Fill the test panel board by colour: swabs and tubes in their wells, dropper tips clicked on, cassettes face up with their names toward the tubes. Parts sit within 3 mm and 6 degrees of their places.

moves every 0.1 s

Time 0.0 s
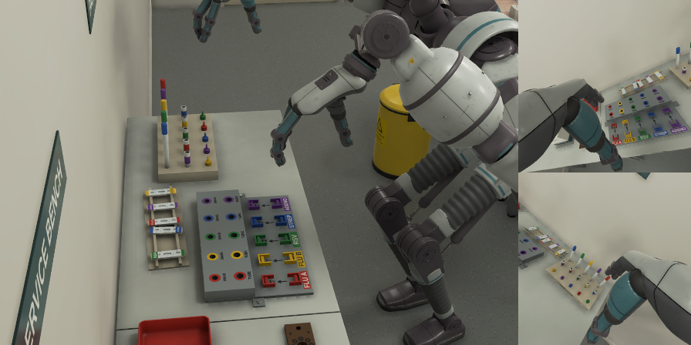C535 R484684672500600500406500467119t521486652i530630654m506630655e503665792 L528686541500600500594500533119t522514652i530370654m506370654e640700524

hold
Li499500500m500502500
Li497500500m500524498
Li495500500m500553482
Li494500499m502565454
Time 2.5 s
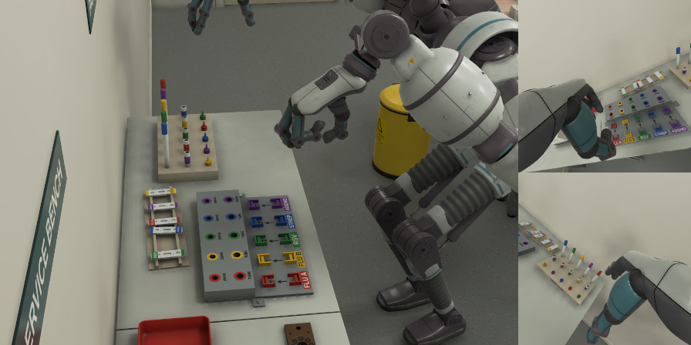C535 R480684684500600500406500467119t521486652i530630654m506630655e507669802 L528686541500600500594500533025t525474634i525412635m508445593e640700524

hold
Lt500497500
Lt500496499i500504499m500500499 B500500498
Lt500499500i500500499 B500500486
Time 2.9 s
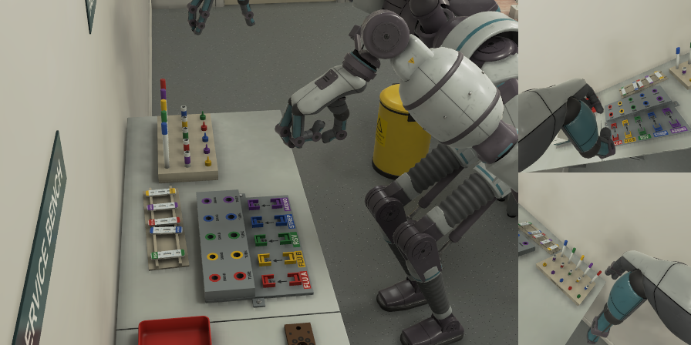C535 R480684684500600500406500467119t521486652i530630654m506630655e507669802 L527686541500600500594500533021t524471633i525414635m508445593e640700524

Lt500499500i500499500 B500500468
B500500450
B500500440
B500500439
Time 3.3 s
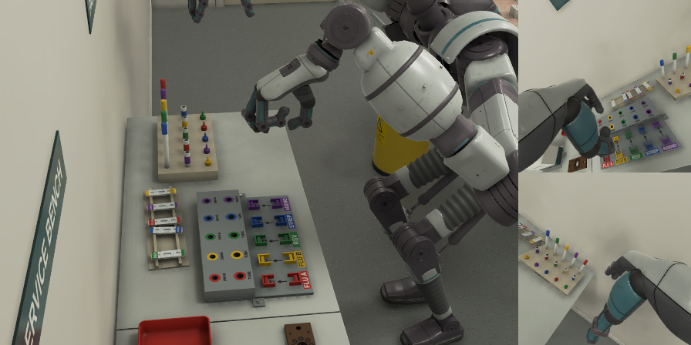C535 R479684705500600500402500479119t521486652i530630654m506630655e520669819 L508686557500600500598500521020t524470633i525413635m508445592e618700527

B500500446
B500500460
B500500480
hold
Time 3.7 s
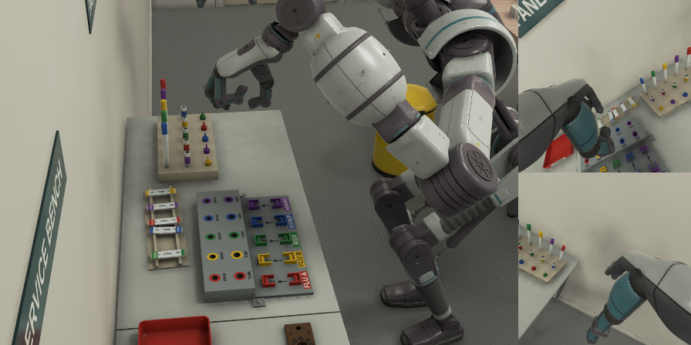C535 R481684726500600499400500491119t521486652i530630654m506630655e536669834 L492685576500600499600500509020t524470633i525413635m508445592e597700532

hold
hold
hold
hold
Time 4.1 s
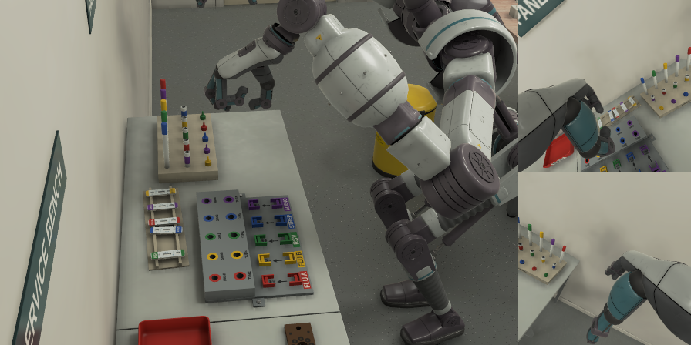C535 R481684725500600500400500490119t521486652i530630654m506630655e535669833 L493686575500600500600500510020t524470633i525413635m508445592e598700531

hold
L499502500500501499500
L496506502500504498500
L492510505500508496500e492501502
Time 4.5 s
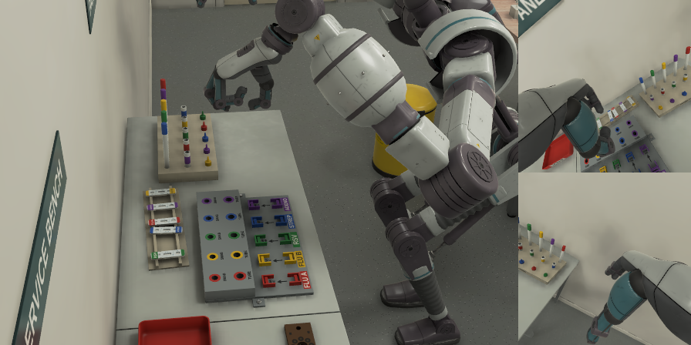C535 R481684725500600500400500490119t521486652i530630654m506630655e535669833 L492686575501600500600499507020t524470633i525413635m508445592e597700532

L488515508500512495500e490498503
L484518510500515494500e486499504
L482522511501518493500e484498505
L480526513501521493500e481498506
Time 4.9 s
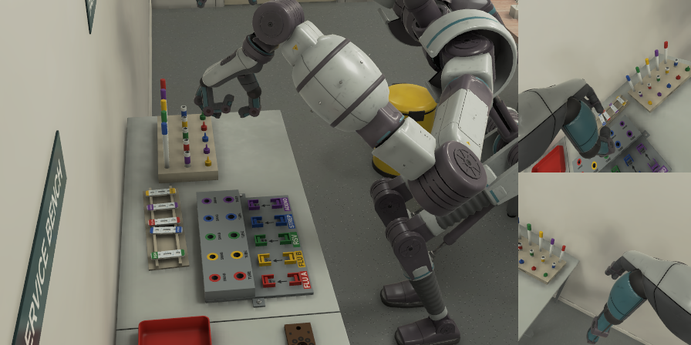C535 R481684725500600500400500490119t521486652i530630654m506630655e535669833 L487694579510600498599490487020t524470633i525413635m508445592e591700534

L478527515502524493500e479495507
L477529516502525494500m500500501e478496508
L475528516503526495500e477495509
L474529516504526496500e476494510
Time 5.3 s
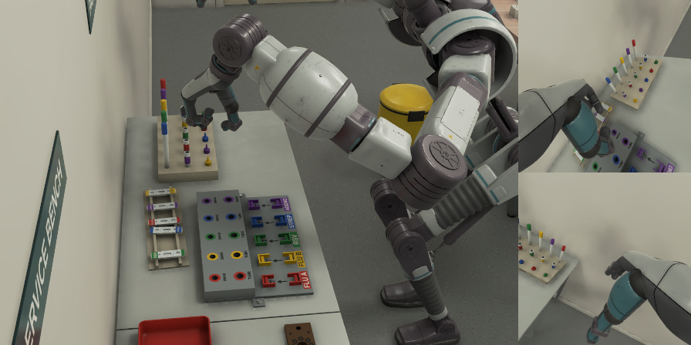C535 R481683725500600500400500490119t521486652i530630654m506630655e535668833 L478705586518598496586482453020t524470633i525413635m508445593e582698537

L473529516505526497500e475492511
L472528515505526499500e475490512
L472526513505524501500e475491513
L473524510505522503500e476491513
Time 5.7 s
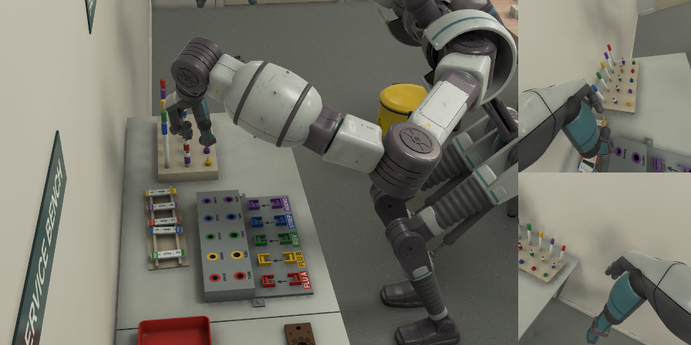C535 R481684725500600500400500490119t521486652i530630654m506630655e535668833 L466717592519598495563484424020t524470633i525413635m508445593e571694543

L474522508505520504500e480488512
L475520506504518506500e482488511
L476516504503516506500e482488512
L477514502503514506500e483489512
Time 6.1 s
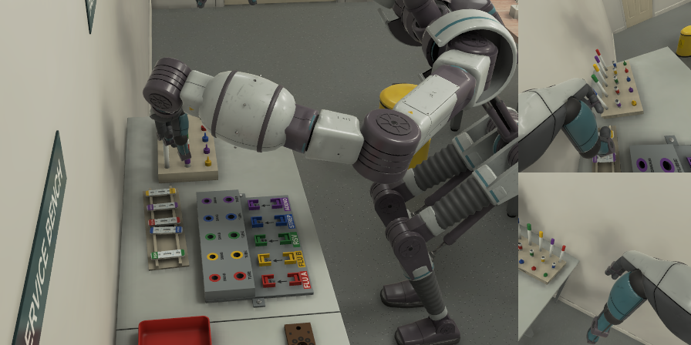C535 R481684725500600500400500490119t521486652i530630654m506630655e535668833 L456725595512599497541493409020t524470633i525413635m508445593e563689548

L479510500503512507500e486489510
L482509498502509507500e488491508
L485506497501507506500e490492507
L488504497501505505500e494492505
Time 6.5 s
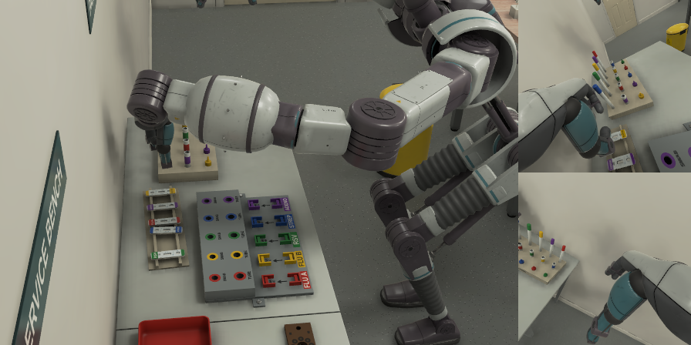C535 R481684725500600500400500490119t521486652i530630654m506630655e535669833 L447729595503600500528499404020t524470633i525413635m508445593e557685552

L492503498500504503500e494494505
L495501499500502502500e496496503
hold
hold
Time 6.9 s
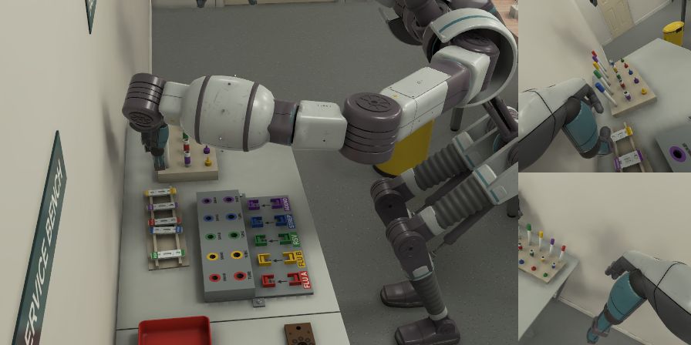C535 R481684725500600500400500490119t521486652i530630654m506630655e535668833 L445730595500600500524500403020t524470633i525413635m508445593e556684553

hold
hold
hold
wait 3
L500512499
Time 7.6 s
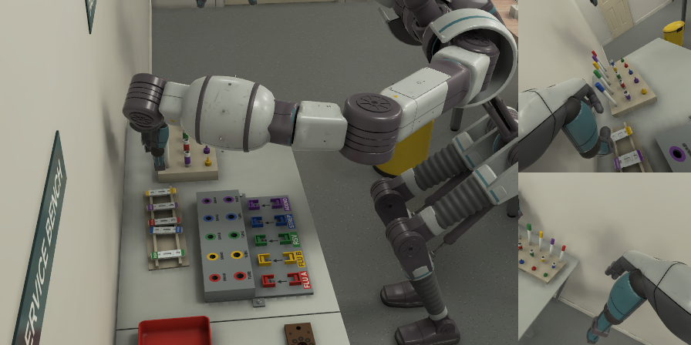C535 R481684725500600500400500490119t521486652i530630654m506630655e535668833 L445730595500600500524500403020t524470633i525413635m508445593e556684553

L500524499
L501532499
L500529500
L500518501
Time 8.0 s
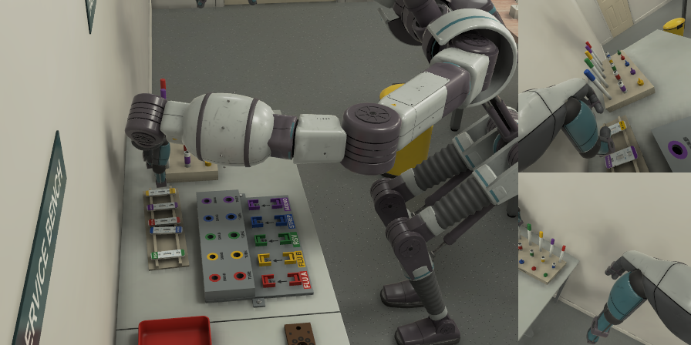C535 R481684725500600500400500490119t521486652i530630654m506630655e535668833 L445742594500600500524500403020t524470633i525413635m508445593e556689553

L500506501
hold
hold
L500505498e499497500
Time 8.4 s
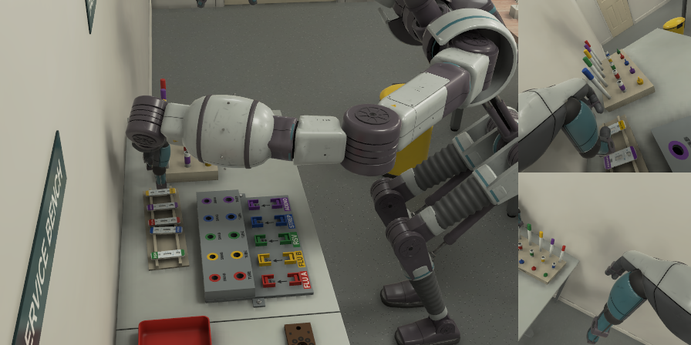C535 R481684725500600500400500490119t521486652i530630654m506630655e535668833 L445742594500600500524500403020t524470633i525413635m508445593e556690552

L499510496
L499513497
L499512498
L500515499
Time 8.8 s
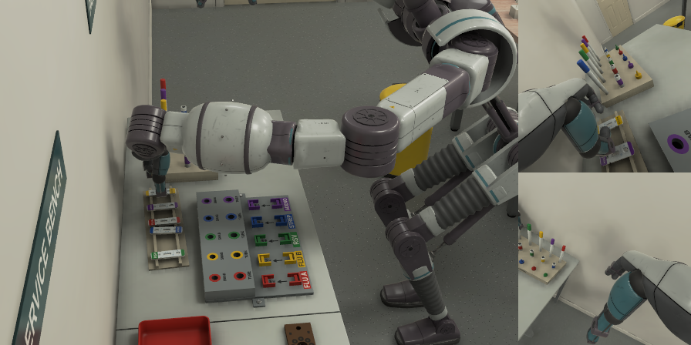C535 R481684725500600500400500490119t521486652i530630654m506630655e535669833 L444747593500600500524500403020t524470633i525413635m508445593e556691553

L500517500
L500515500
L499508500
L500504500
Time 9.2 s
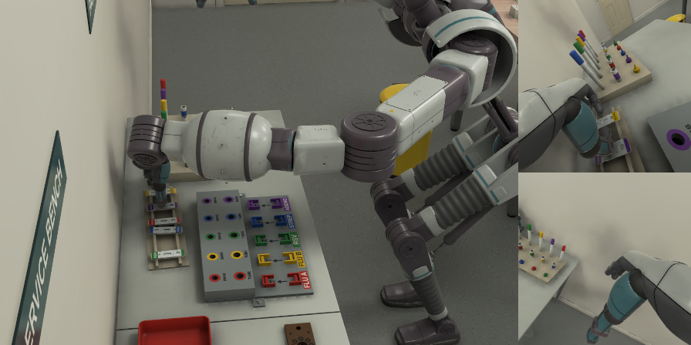C535 R481684725500600500400500490119t521486652i530630654m506630655e535669833 L444752593500600501524501403020t524470633i525414635m508445593e556693553

hold
L500501501499500500500
hold
hold
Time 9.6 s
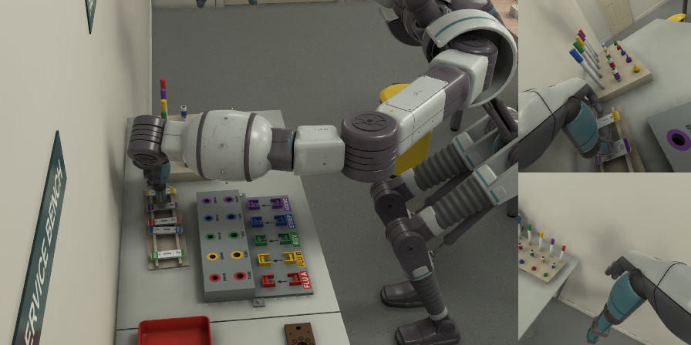C535 R481684725500600500400500490119t521486652i530630654m506630655e535669833 L444752593500600500525500403020t524470633i525414635m508445593e556693552

Lt500498500i500501500
Lt500495500i501505500
hold
Li501505500
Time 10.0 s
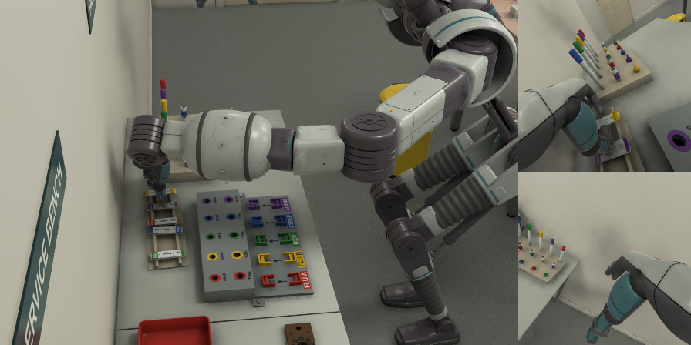C535 R481684725500600500400500490119t521486652i530630654m506630655e535669833 L444752593500600500524500403013t524466633i526419635m508445593e556693553

Lt500498500i500504500
Li500505501
Lt499498500i500504501
Lt500497500i501505500
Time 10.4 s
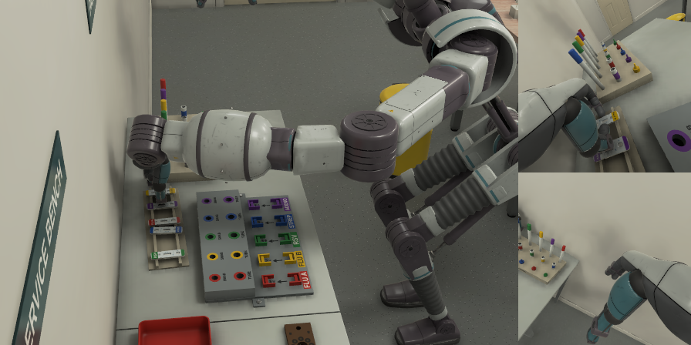C535 R481684725500600500400500490119t521486652i530630654m506630655e535669833 L444752593500600500524500403008t524463633i526424636m508445593e556693553

Lt500496500i501506500
Lt500501500i500501500
Lt500499498i500502498m500500499
Lt500497498i500503497m500501496
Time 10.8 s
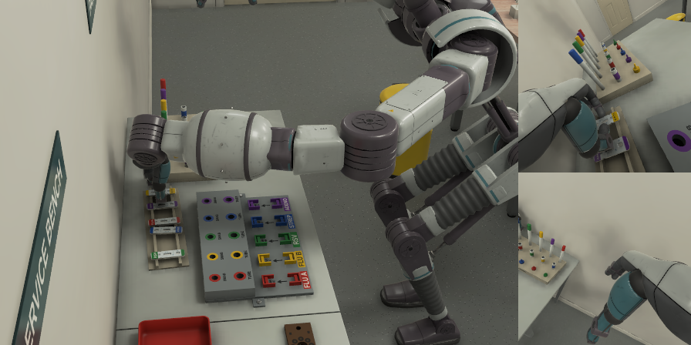C535 R481684725500600500400500490119t521486652i530630654m506630655e535669833 L444752593500600500524500403006t524463633i527427635m508445593e556693553

hold
Lt501496499i501503499m500500496
Lm500500496
Lm500500496
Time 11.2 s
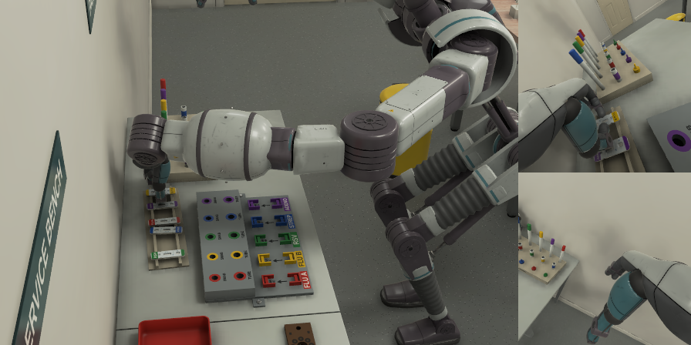C535 R481684725500600500400500490119t521486652i530630654m506630655e535669833 L444752593500600500524500403005t524462633i527427635m508446587e556693553

Li500504499m500500496
hold
Lt500496499m500500496
hold
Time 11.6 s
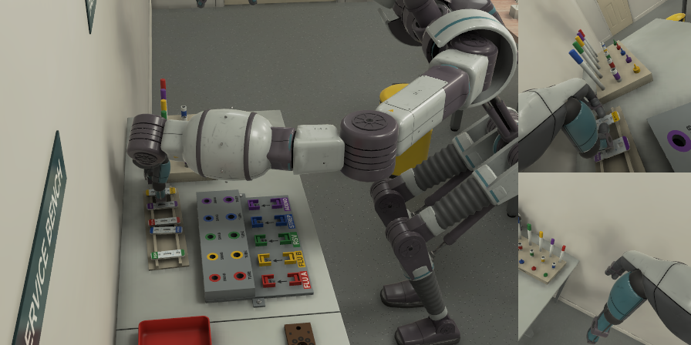C535 R481684725500600500400500490119t521486652i530630654m506630655e535669833 L444752593500600500524500403005t524462633i527428635m508446582e556693553

Lm500500497
L500500500m500499497
L500496500
L501488499500497500500
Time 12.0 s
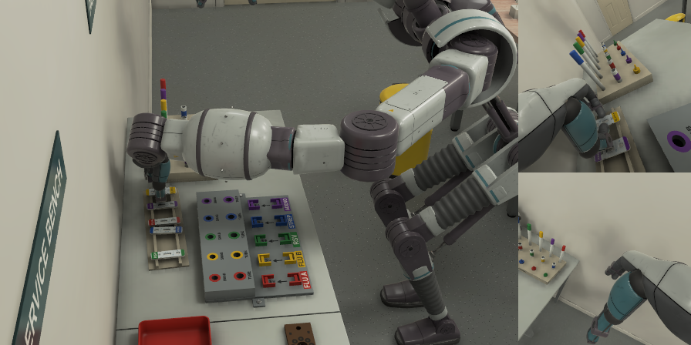C535 R481684725500600500400500490119t521486652i530630654m506630655e535669833 L444751593500600500525500403005t524462633i527428635m508445579e556693553

L506472495500487500500e519485487
L514460489500477500500e536478477
L525462479500468501500e554479468
L533475472501463501500e563485466
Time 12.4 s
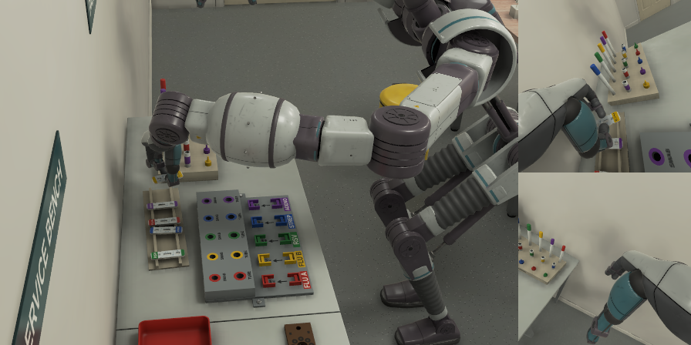C535 R481684725500600500400500490119t521486652i530630654m506630655e535668833 L451737587500600499557499418005t524462633i527428635m508445579e569686544

L536489469501461501500
L534496471501461501500
L532500474500462500500
L531500475500462500500
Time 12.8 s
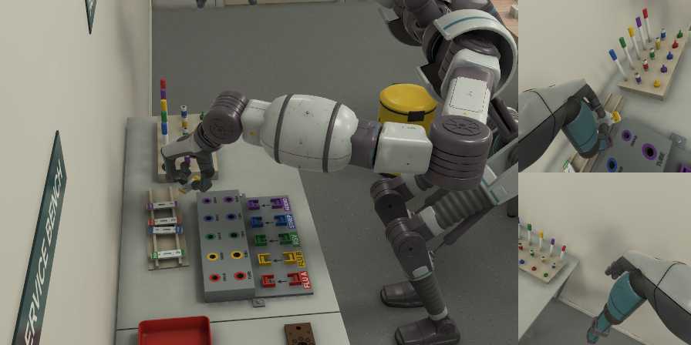C535 R481684725500600500400500490119t521486652i530630654m506630655e535669833 L465736575500600500592500460005t524462633i527428635m508445579e594684533

L530500475500461500500
L529500475500461500500e536502493
L528500476500461500500e530503494
L528500476500461500500t501495498i500502500m500499500e524504496
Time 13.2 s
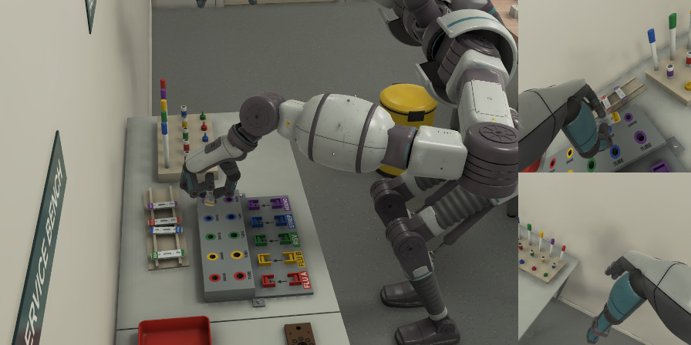C535 R481684725500600500400500490119t521486652i530630654m506630655e535669833 L477736565499600500599500514005t524462633i527428635m508445579e610686529

L528500476500461500500e518503498
L528500476500461499500
L529500475499461499500
L529500475499461498500
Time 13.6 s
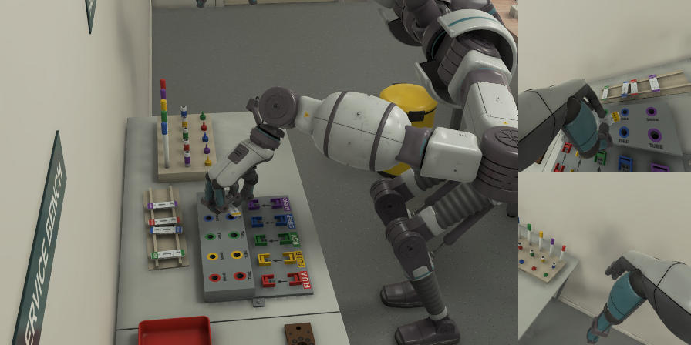C535 R481684725500600500400500490119t521486652i530630654m506630655e535669833 L488736555498600501577501564006t524462633i527428636m508444579e617687528

L530500474500460498500
L532501474500460498500
L534502472500461498500
L535506471500461498500e500499501
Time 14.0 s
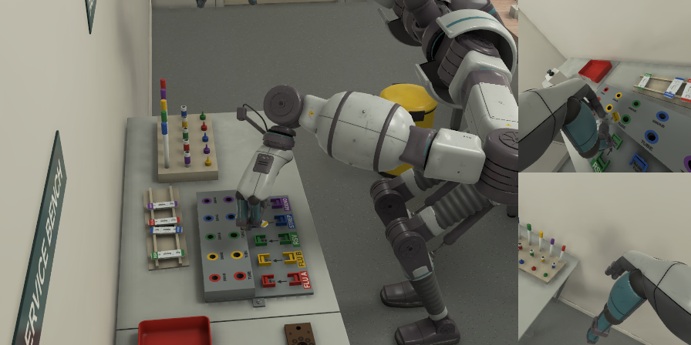C535 R481684725500600500400500490119t521486652i530630654m506630655e535669833 L502736543498600502531499595006t524462633i527428636m508444579e619688528

L535515470500462498500e500500501
L532525473500464497500e499502500
L522530482500473497500e494504499
L510527491499482498500e490502500
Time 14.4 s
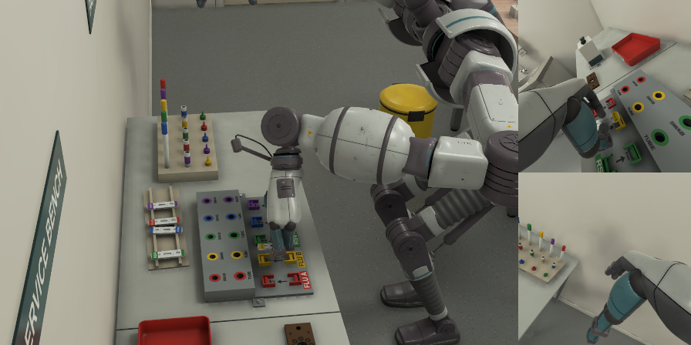C535 R481684725500600500400500490119t521486652i530630654m506630655e535668833 L512745533498600501487499599004t524461633i527429636m508444579e620689527

L502516498499491498500e491500500
L500506500t500497499i501504498e494499500
Lt500498500e498499500
Lt499499502i500502501m500502514
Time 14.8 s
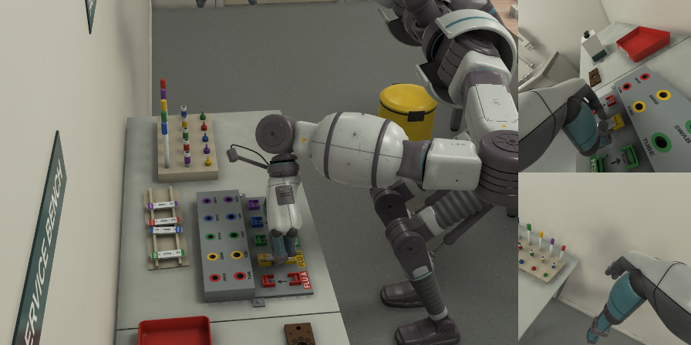C535 R481684725500600500400500490119t521486652i530630654m506630655e535669833 L513748533500600500482500598000t524456632i528433634m508444579e618689528

Lt500497502i500502502
Lt500496501
L500500500501500499500t500495500
L500501502502500497500t500495500i500501500
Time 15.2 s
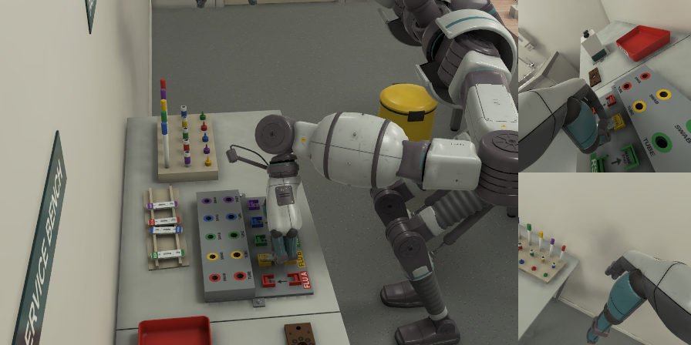C535 R481684725500600500400500490119t521486652i530630654m506630655e535669833 L513748533501600501482499598000t524452633i528434636m508446592e618689528

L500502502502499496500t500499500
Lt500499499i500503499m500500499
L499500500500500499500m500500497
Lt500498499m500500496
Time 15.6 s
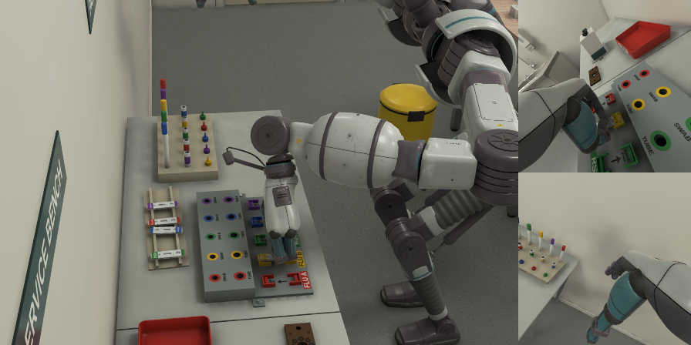C535 R481684725500600500400500490119t521486652i530630654m506630655e535669833 L513749534504600502481498598000t524452633i528435636m508446591e616689528

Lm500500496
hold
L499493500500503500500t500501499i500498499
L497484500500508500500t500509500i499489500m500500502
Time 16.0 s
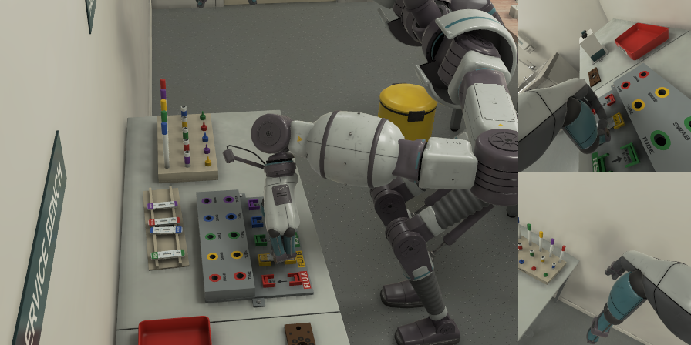C535 R481684725500600500400500490119t521486652i530630654m506630655e535669833 L512747534504600502484499599000t524453633i528434635m509446587e616689528

L490479501500518501500t500516502i497481500m500500503
L481481502500529501500t500516501i497482500
L475486502500535501500t500510500m500500503
L474491501501536501500m500500503
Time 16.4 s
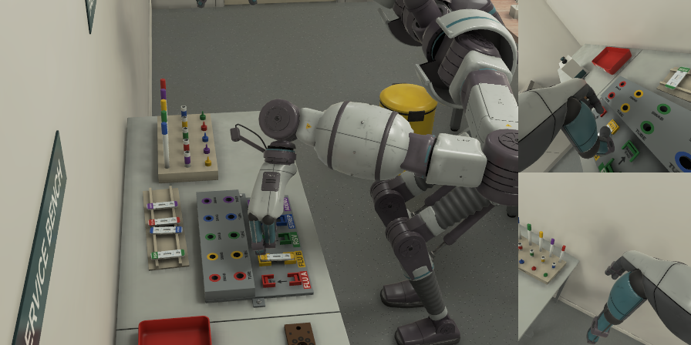C535 R481684725500600500400500490119t521486652i530630654m506630655e535669833 L504740535504600501524498597019t524470634i525414635m509446591e619689527

L475496501501537502500i500499500
L476498501501537503500
L478500501501537503500
L478500502501537503500
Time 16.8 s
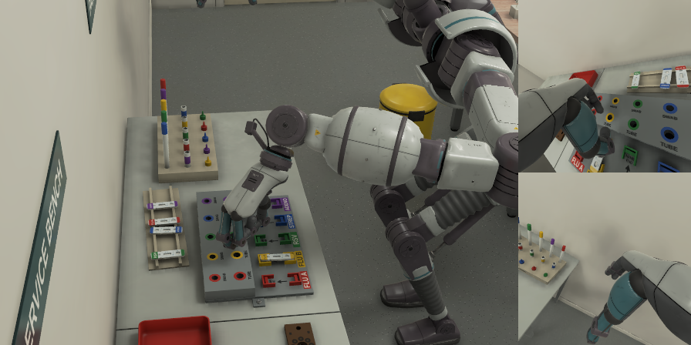C535 R481684725500600500400500490119t521486652i530630654m506630655e535669833 L495739535503600500570498572020t524470634i525414635m509446593e624690527

L478500501501537502500
L479500501501537502500
L479500501501536503500
Re501500500 L479501501501536503500e494495500
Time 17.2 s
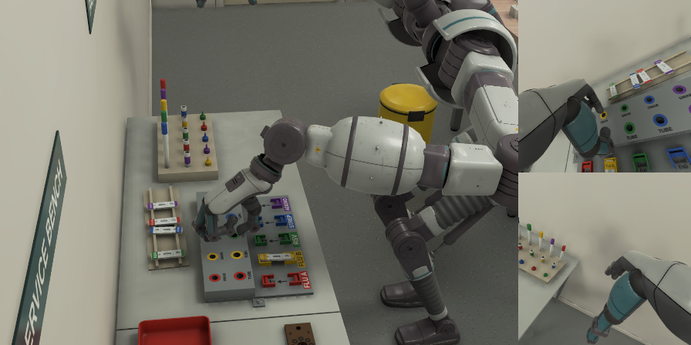C535 R481684725500600500400500490119t521486652i530630654m506630655e535669833 L486739536501600499596499528020t524470634i525414635m509446593e625691527

L479501501501537502500
L478499500501537501500
L478501501501537500500
L478501501501537500500
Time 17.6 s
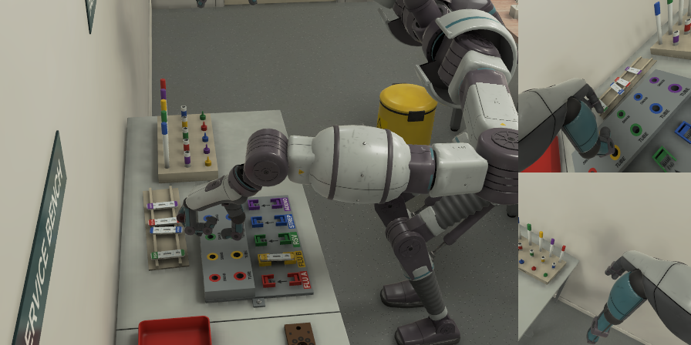C535 R481684725500600500400500490119t521486652i530630654m506630655e535668833 L477739537501600499597499475020t524470634i525414635m509446593e616688528

L477501502501537500500
L477502502501536500500e452494509
L476502502500536500500e445493513
L475502501500537500500
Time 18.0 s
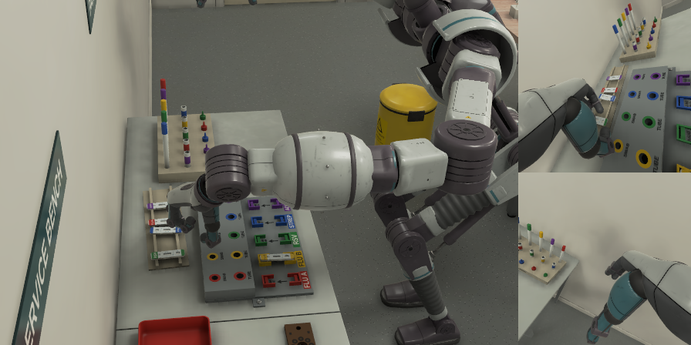C535 R481684725500600500400500490119t521486652i530630654m506630655e535668833 L468739538500600500572500430020t524470634i525414635m509446593e597686532

L472503502500537500500
L470506502500536500500
L472507502499531499500
L476507503499524499500
